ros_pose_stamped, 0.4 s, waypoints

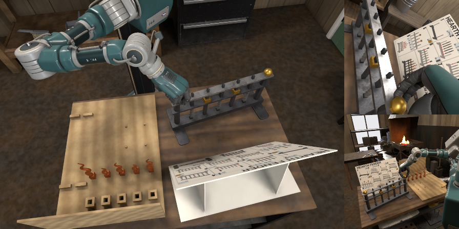R 474 -249 194, -1 0 -100, 92 39 -1, 21, tips 14 28 124, 24 64 125, 6 64 125, -10 41 57, -21 40 52. Base. Camera 799 -569 823, -39 36 -85, 72 70 -4
pose: {position: {x: 0.4744, y: -0.2489, z: 0.1941}, orientation: {x: -0.552, y: -0.834, z: 0.002, w: 0.003}}
gripper: {position: 0.0209}
thumb: {thumb_x: 0.0137, thumb_y: 0.0280, thumb_z: 0.1241}
index: {index_x: 0.0243, index_y: 0.0643, index_z: 0.1251}
middle: {middle_x: 0.0061, middle_y: 0.0635, middle_z: 0.1249}
ring: {ring_x: -0.0096, ring_y: 0.0411, ring_z: 0.0572}
little: {little_x: -0.0214, little_y: 0.0404, little_z: 0.0523}
base: {forward: 0.0000, left: 0.0000, turn_left: 0.000}

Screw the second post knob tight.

pose: {position: {x: 0.4748, y: -0.2478, z: 0.1945}, orientation: {x: -0.841, y: -0.541, z: 0.002, w: 0.000}}
gripper: {position: 0.0058}
thumb: {thumb_x: 0.0182, thumb_y: 0.0449, thumb_z: 0.1191}
index: {index_x: 0.0230, index_y: 0.0566, index_z: 0.1227}
middle: {middle_x: 0.0063, middle_y: 0.0557, middle_z: 0.1216}
ring: {ring_x: -0.0101, ring_y: 0.0416, ring_z: 0.0565}
little: {little_x: -0.0212, little_y: 0.0409, little_z: 0.0519}
